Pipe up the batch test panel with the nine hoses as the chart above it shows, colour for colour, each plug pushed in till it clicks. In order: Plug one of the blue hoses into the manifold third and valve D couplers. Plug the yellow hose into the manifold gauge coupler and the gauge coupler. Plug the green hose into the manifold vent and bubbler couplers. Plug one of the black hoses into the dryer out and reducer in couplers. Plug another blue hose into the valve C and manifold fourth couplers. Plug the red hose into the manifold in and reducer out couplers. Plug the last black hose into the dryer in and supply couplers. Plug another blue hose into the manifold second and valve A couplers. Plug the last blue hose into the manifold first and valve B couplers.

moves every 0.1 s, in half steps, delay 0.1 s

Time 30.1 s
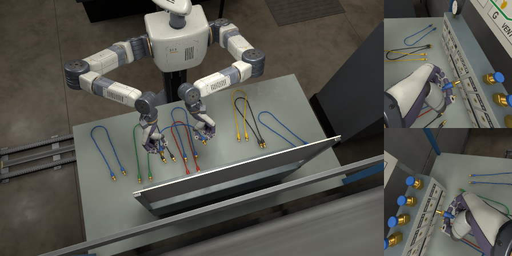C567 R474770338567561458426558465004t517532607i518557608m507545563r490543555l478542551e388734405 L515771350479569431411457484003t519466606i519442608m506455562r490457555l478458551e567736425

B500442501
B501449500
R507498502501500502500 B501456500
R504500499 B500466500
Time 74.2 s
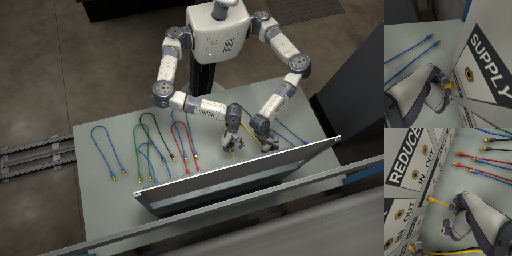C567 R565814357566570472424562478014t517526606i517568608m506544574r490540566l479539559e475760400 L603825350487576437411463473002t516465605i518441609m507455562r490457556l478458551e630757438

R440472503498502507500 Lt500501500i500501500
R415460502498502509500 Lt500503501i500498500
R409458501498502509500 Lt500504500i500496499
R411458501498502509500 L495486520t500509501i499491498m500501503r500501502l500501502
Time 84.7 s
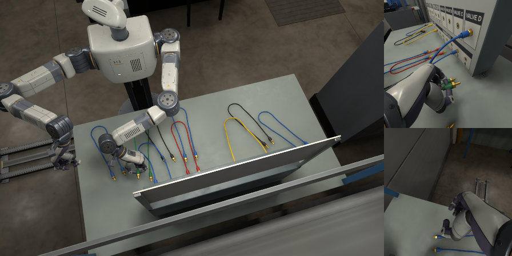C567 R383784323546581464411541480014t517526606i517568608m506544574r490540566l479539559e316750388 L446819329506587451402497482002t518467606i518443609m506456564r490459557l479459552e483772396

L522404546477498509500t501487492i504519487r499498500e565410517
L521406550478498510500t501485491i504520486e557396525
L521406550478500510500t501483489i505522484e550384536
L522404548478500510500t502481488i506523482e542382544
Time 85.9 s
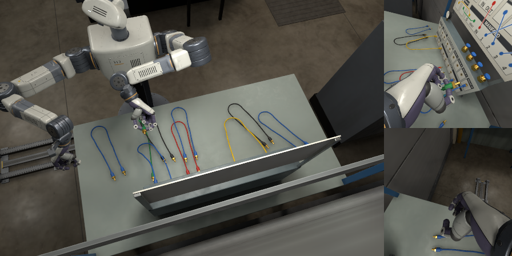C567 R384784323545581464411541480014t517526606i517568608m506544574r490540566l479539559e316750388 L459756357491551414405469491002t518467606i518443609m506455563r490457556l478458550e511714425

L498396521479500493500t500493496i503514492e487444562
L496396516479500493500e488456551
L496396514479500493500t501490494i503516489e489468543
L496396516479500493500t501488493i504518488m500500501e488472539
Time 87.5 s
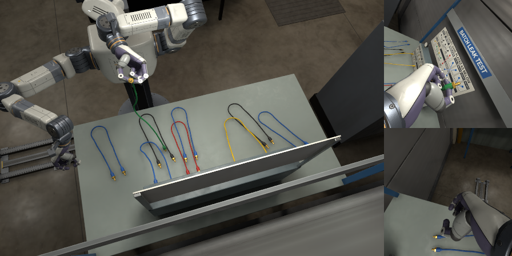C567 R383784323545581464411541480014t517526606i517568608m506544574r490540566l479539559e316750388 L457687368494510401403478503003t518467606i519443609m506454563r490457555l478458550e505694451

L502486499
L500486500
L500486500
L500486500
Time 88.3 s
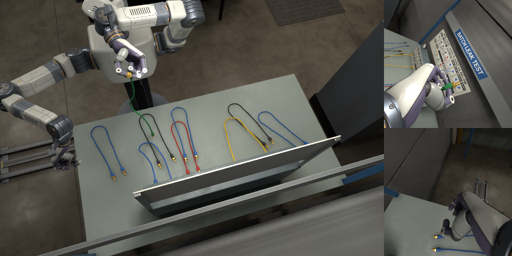C567 R384784323545581464411541480014t517526606i517568608m506544574r490540566l479539559e316750388 L457679368494510401403478503003t518467606i519443609m506454563r490457555l478458550e503693452

L499460502
L501484502
hold
L501500498
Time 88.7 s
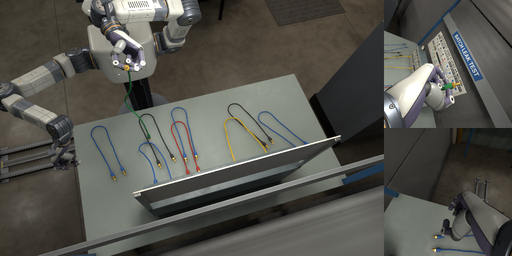C567 R383784323545581464411541480014t517526606i517568608m506544574r490540566l479539559e316750388 L457671368494510401402478503003t518467606i519443609m506454563r490457555l478458550e500692452

hold
hold
hold
hold
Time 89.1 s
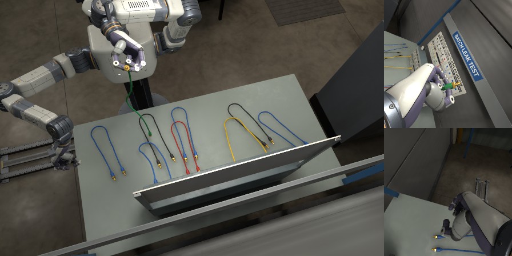C567 R384784323545581464411541480014t517526606i517568608m506544574r490540566l479539559e316750388 L457671367494510401403478503003t518467606i519443609m506454563r490457555l478458550e500692452

hold
hold
hold
hold
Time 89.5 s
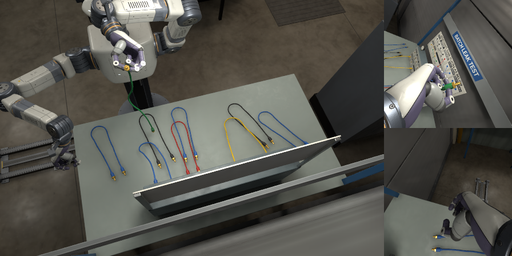C567 R384784323545581464411541480014t517526606i517568608m506544574r490540566l479539559e316750388 L457671368494510401403478503003t518467606i519443609m506454563r490457555l478458550e500692452

hold
hold
hold
hold
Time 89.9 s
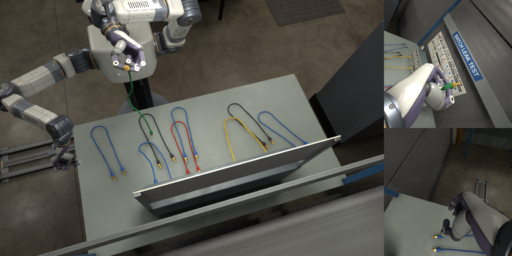C567 R383784323545581464411541480014t517526606i517568608m506544574r490540566l479539559e316750388 L457671368494510401402478503003t518467606i519443609m506454563r490457555l478458550e500692452

hold
hold
hold
hold
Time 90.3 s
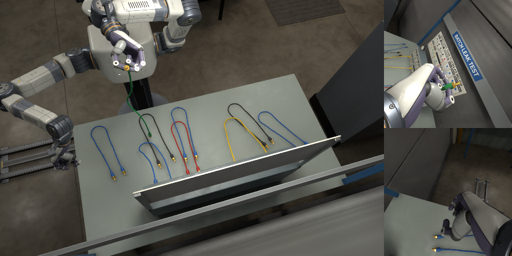C567 R383784323545581464411541480014t517526606i517568608m506544574r490540566l479539559e316750388 L457671368494510401402478503003t518467606i519443609m506454563r490457555l478458550e500692452

hold
hold
hold
hold
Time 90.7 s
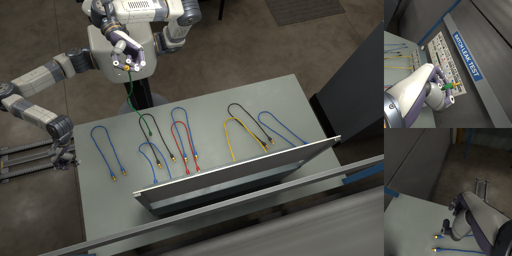C567 R383784323545581464411541480014t517526606i517568608m506544574r490540566l479539559e316750388 L457671368494510401403478503003t518467606i519443609m506454563r490457555l478458550e500692452

hold
hold
B500501500
B500508500
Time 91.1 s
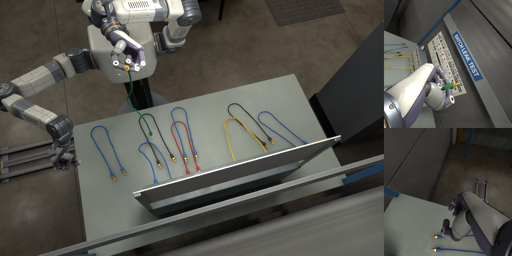C567 R383784323545581464411541480014t517526606i517568608m506544574r490540566l479539559e316750388 L457671368494510401403478503003t518467606i519443609m506454563r490457555l478458550e500692452

B500520500
B499533500
B499543500
B500552500
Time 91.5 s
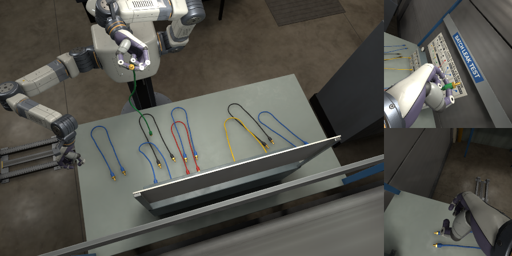C567 R390784325546581464411541480014t517526606i517568608m506544574r490540566l479539559e323750391 L463671369494510401402479503003t518467606i519443609m506454563r490457555l478458550e507692455

L507500502500500500500 B500558500
B500561500
B500563500
B499562500
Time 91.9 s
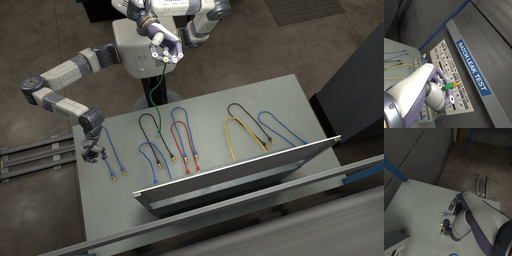C567 R415784332545581464411541480014t517526606i517568608m506544574r490540566l479539559e347750397 L489671377494510401402478503003t518467606i519443609m506454563r490457555l478458550e531692462

B499558500
B500552500
B500543500
B500533500
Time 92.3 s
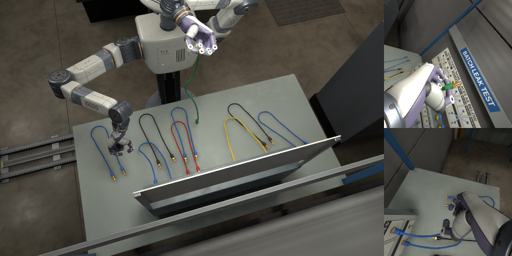C567 R440783340545582464411540480014t517526606i517568608m506544574r490540566l479539559e372750405 L514671385494510401403478503003t518467606i519443609m506454563r490457555l478458550e556692469

B500522500
B500510500
hold
hold
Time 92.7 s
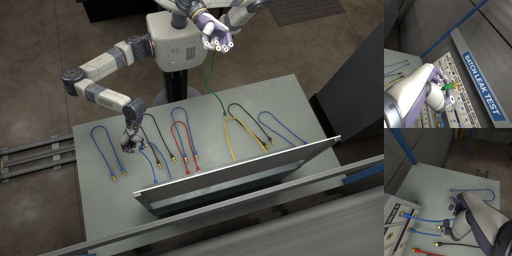C567 R451783343545582464411540480014t517526606i517568608m506544574r490540566l479539559e383750408 L525671387494510401403478503003t518467606i519443609m506454563r490457555l478458550e567692472

hold
hold
Lt503481489i506523481
hold
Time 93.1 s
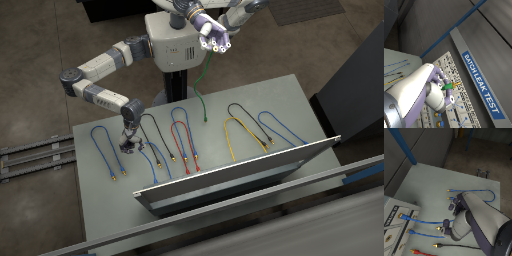C567 R449784342546581464411541480014t517526606i517568608m506544574r490540566l479539559e382750408 L522671387494510401402479503003t518467606i519443609m506454563r490457555l478458550e566692472

hold
hold
R534496509501498502500 L504502486
R572490519499496504500 L514504475
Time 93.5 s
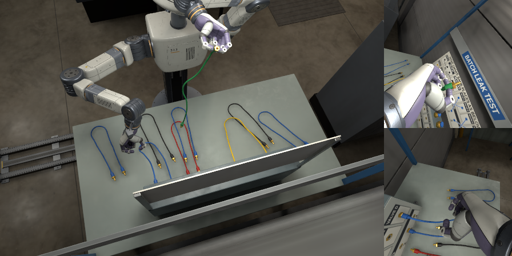C567 R450784343545581464411541480014t517526606i517568608m506544574r490540566l479539559e382750408 L523671387494510401402478503003t518467606i518443609m506454563r490457555l478458550e566692472

R590488522497496505500 L520506467
R588490523499496504500 L522506467
R584490524499496504500 L516506468
R581490522499496504500e567472472 L513504471
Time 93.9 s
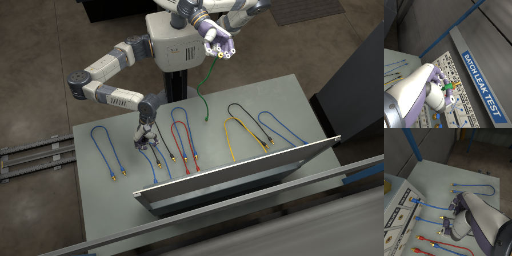C567 R466781347544583464410538477014t517526606i517568608m506544574r490540566l479539559e393746401 L527672381494510401402478503003t518467606i518443609m506454563r490457555l478458550e567693469

R581488522499496504500e570470476 L513504471
R575488520499496504500 L514506469
R546494514 L516506468
R516500504 L514506469
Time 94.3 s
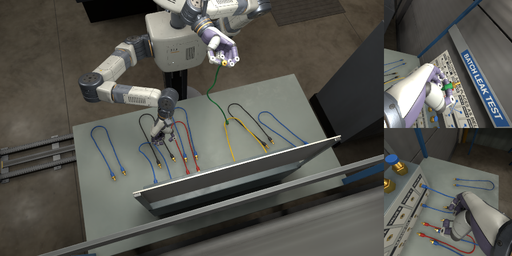C567 R483779352542584465410534474014t517526606i517568608m506544574r490540566l479539559e408740395 L529674374494510401402478503003t518467606i518443609m506454563r490457555l478458550e568695466

L510506470
L510506470
L514504471
L516508470
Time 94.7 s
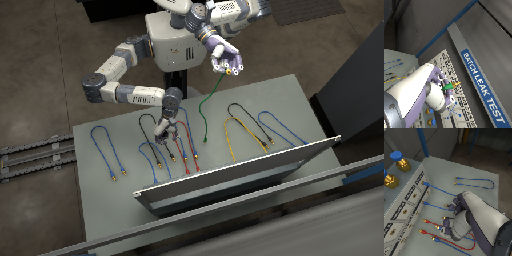C567 R485779352542584465410534474014t517526606i517568608m506544574r490540566l479539559e410740395 L532675368494510401402478503003t518467606i518443609m506454563r490457555l478458550e568697462

L515524473
L512538476
L506538486
L503534495
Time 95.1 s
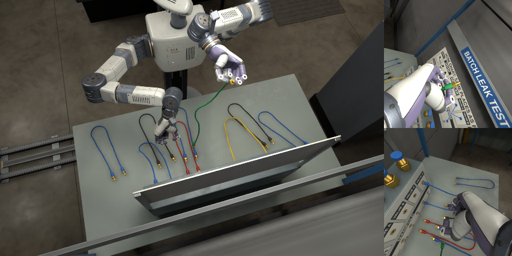C567 R485779352542584465410534474014t517526606i517568608m506544574r490540566l479539559e410740395 L535680362494510401402478503003t518467606i518443609m506454563r490457555l478458550e570699459

L501526502
L501520502
L499518502
R500500500 L498518501
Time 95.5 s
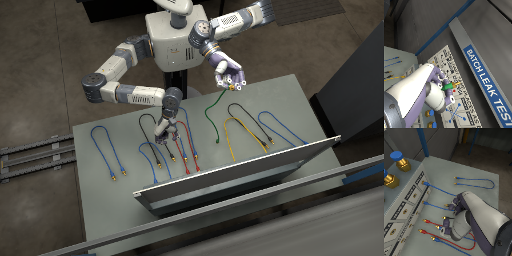C567 R485779352542584465410534474014t517526606i517568608m506544574r490540566l479539559e410740395 L536686361494510401402478503003t518467606i518443609m506454563r490457555l478458550e573700459

L499522502
L498532509502500499500
L494556529504500501500
L491578548507500502500
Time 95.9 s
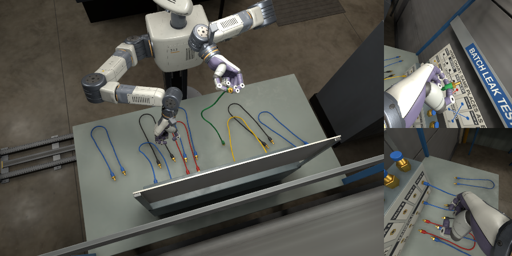C567 R485779352542584465410534474014t517526606i517568608m506544574r490540566l479539559e410740395 L535691362494510401402479503003t518467606i518443609m506454563r490457555l478458550e574701459

L491586561514500504500e526502518
L492586565521500507500
L492584567524500505500
L492584567525500507500
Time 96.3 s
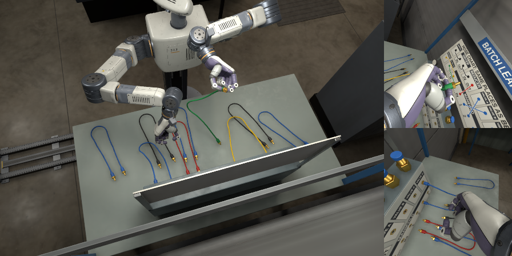C567 R485779352542584465410534474014t517526606i517568608m506544574r490540566l479539559e410740395 L533709374494519402403475501003t518467606i518443609m506454563r490457555l478458550e580702462

L492584567525500507500
L495586564525500507500e511498518
L507588554523500508500e514494525
L519590543522498510500e525508514
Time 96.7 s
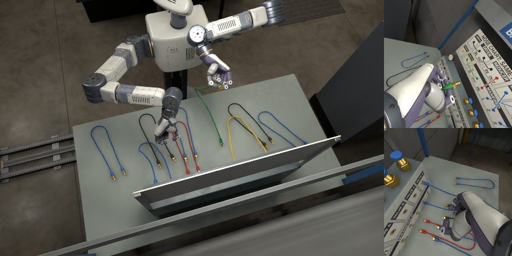C567 R485779352542584465410534474014t517526606i517568608m506544574r490540566l479539559e410740395 L532728388492535407404471497003t518467606i518443609m506454563r490457555l478458550e584703464

L534596525518496511500e539526499
L549596511514496513500e548538492
L556596505512496511500e552544493
L554596505512496511500e553546495
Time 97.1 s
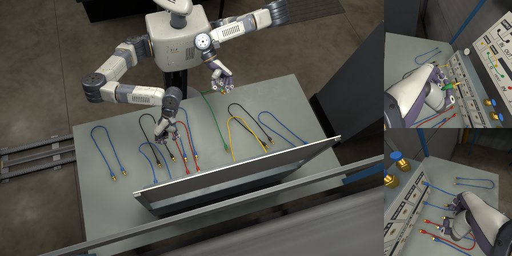C567 R485779352542584465410534474014t517526606i517568608m506544574r490540566l479539559e410740395 L539748395491546411407464491003t518467606i518443609m506454563r490457555l478458550e592707465

L552596508512496511500t501483490i505522482
L550596508512496513500
L552596508512494513500t501485492i505521484
L554596507512494511500t501487493i504519485e548556509
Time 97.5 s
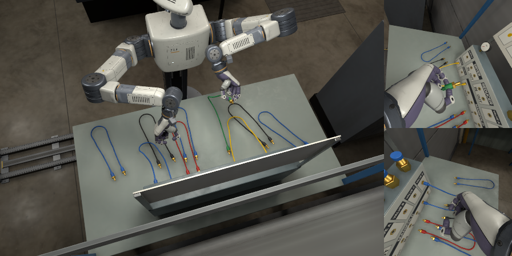C567 R485779352542584465410534474014t517526606i517568608m506544574r490540566l479539559e410740395 L550769396489552415411457485003t518467606i519443609m506454563r490457555l478458550e603718464

L554596507512496511500m500500499e551566510
L552594508512496511500i504520485e552572514
L554596507512496511500t501487493i504519485e547570520
L554596507512496511500t500491496i503516489e541566526
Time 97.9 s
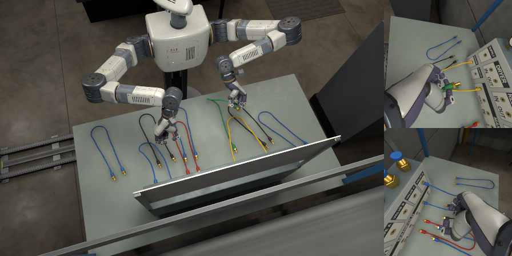C567 R485779352542584465410534474014t517526606i517568608m506544574r490540566l479539559e410740395 L562790398487558419416451478003t518467607i519444609m506454562r490457555l478458550e614732466

L552594508512494511500t501489494i504518487e537560529
L546584508509496510500t501486492i504520485e529554529
L528550504506498507500t502483490i505521483m500500501e519528522
L511518503t502481489i506522482e507510508
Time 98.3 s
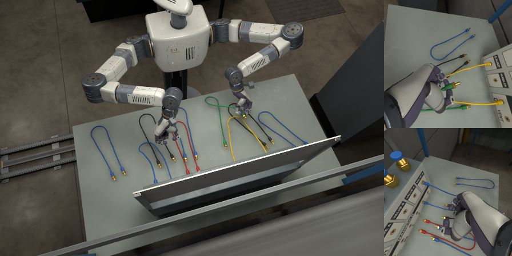C567 R485779352542584465410534474014t517526606i517568608m506544574r490540566l479539559e410740395 L572810399485562423421446472004t518468607i518444608m506454562r490457555l478458550e622746472

Lt502480488i506523481
Lt501484491i505520485
R500500500 Lt501489494i504517488m500500498r500499499l500499500
Lt500493496i503513491
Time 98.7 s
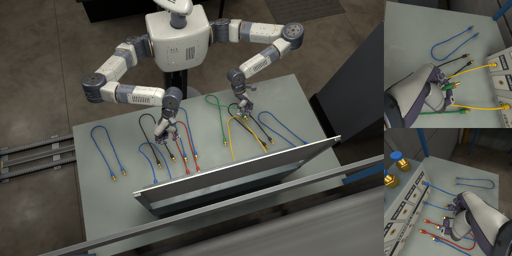C567 R485779352542584465410534474014t517526606i517568608m506544574r490540566l479539559e410740395 L574813400484563424421446471003t518468607i519444608m506454563r490457555l478458550e623747473

Lm500500499
R502498499 Lm500500501
hold
hold
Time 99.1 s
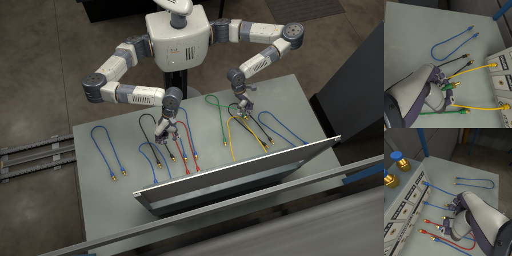C567 R485779352542584465410534474014t517526606i517568608m506544574r490540566l479539559e410740395 L574813400484563424421446471004t518468607i518444608m506454561r490456555l478457550e623747473

Lr500501501l500501501
hold
L498500499
L493500498 B500502500
L489500497 B500506500
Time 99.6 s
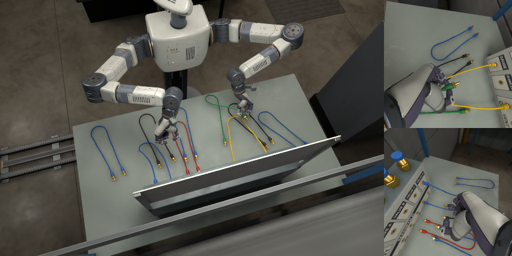C567 R485779352542584465410534474014t517526606i517568608m506544574r490540566l479539559e410740395 L574813400484563424421446471004t518468607i518444608m506454562r490457556l478458551e623747473

L486500496 B500509500
L484500494 B500510500
L477500494 B499512500
R498500501 L473500491 B499514500
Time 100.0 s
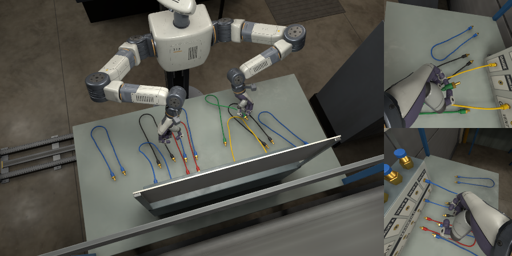C567 R489779353542584465410534474014t517526606i517568608m506544574r490540566l479539559e413740395 L574813400484563424421446471004t518468607i518444608m506454562r490457556l478458551e624746470

L471500492 B501515500
L475500493 B501514500
L476502490 B499514500
L473500493 B499513500
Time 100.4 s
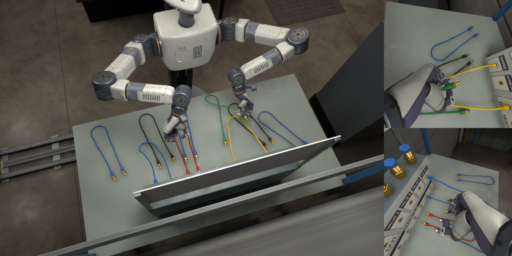C567 R495779355542584465410534474014t517526606i517568608m506544574r490540566l479539559e419740397 L574813400485563424421446471004t518468607i518444608m506454562r490457556l478458551e627745465

L474498497 B500511500
L482500495 B500509500
L488500493e488492487 B500507499
L493500496e491492492 B500505499
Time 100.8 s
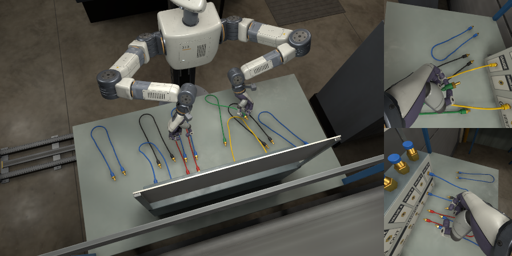C567 R500779357542584465410534474014t517526606i517568608m506544574r490540566l479539559e424740399 L574813400484563424421446471004t518468607i518444608m506454562r490457556l478458551e628744461

hold
hold
L498500501
hold
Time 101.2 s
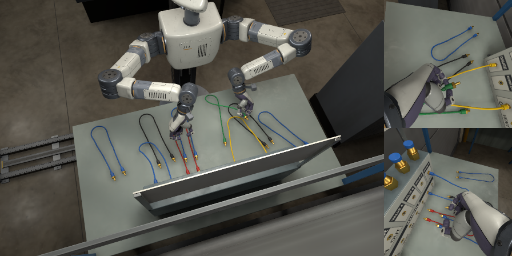C567 R500779357542584465410534474014t517526606i517568608m506544574r490540566l479539559e425740399 L574813400484563424421446471004t518468607i518444608m506454562r490457556l478458551e629743460

hold
hold
hold
hold
hold
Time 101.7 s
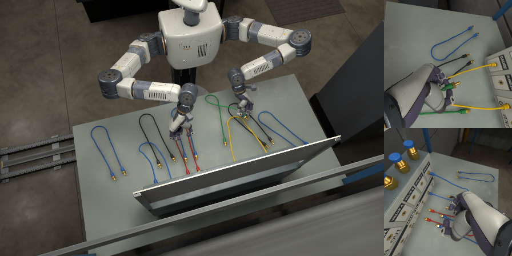C567 R500779357542584465410534474014t517526606i517568608m506544574r490540566l479539559e425740399 L574813400484563424421446471004t518468607i518444608m506454562r490457556l478458551e628743460

R533524513497500505500e534480496 L543500511t500492495i503513492l501500500
R566546527497498511500e569476488 L583500522
R583554536496498516500e591486482 L602502529
R583554536496500514500e597482491 L591502526498498501500
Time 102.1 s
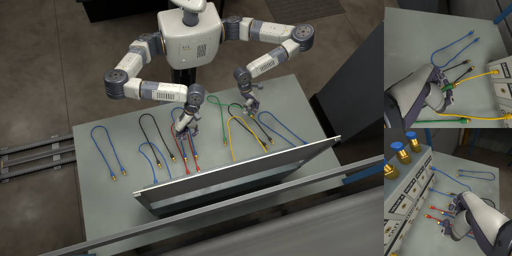C567 R508785360538585464408529473014t517526606i517568608m506544574r490540566l479539559e432737398 L585813402484563424421446471004t518468607i518444608m506454562r490457556l478458551e634745469

R578556534496500514500e600486494 L552500514
R573556531496498514500e605502495
R573556531496498514500
R576556532496498514500 L499500498
